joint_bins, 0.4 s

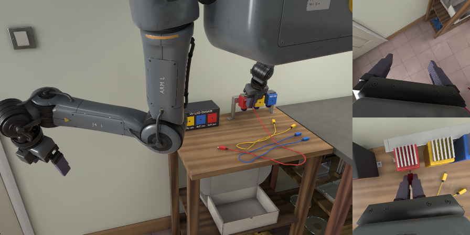R joints 60 53 -104 78 -29 -25 -61, 531 -411 115, 39 -11 -91, -20 -98 3, 12. L joints 9 -8 53 105 51 -106 27, 334 483 203, 37 -20 -91, -75 -64 -16, 94. Torso joints 625. Base. Camera -403 440 663, 80 -39 -45, -45 -89 -2

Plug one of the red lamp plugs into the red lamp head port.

129 124 130 120 131 129 126 0 129 128 127 127 128 129 129 255 128 128 128 128
